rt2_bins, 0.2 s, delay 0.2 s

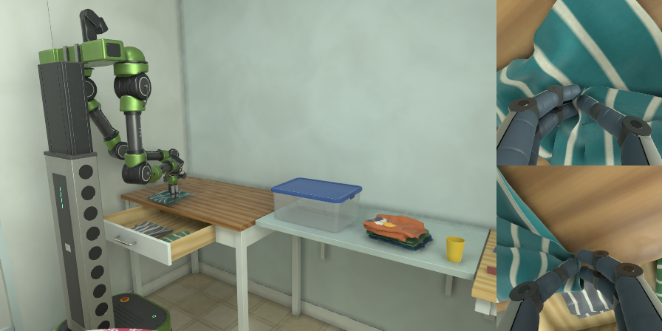R 422 -25 825, 8 7 -99, -34 -94 -10, 0, tips 0 -9 146, 12 6 147, -12 6 148. L 547 116 796, 3 1 -100, -65 -76 -3, 0, tips 0 6 142, 12 -7 144, -12 -7 145. Base. Camera -866 -1597 1400, 77 61 -20, 62 -79 -2

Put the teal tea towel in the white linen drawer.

0 128 128 128 128 128 128 255 128 128 128 128 128 128 128 128 128 128 128 129 128 128 128 255 128 128 128 128 128 128 128 128 128 128 128 128
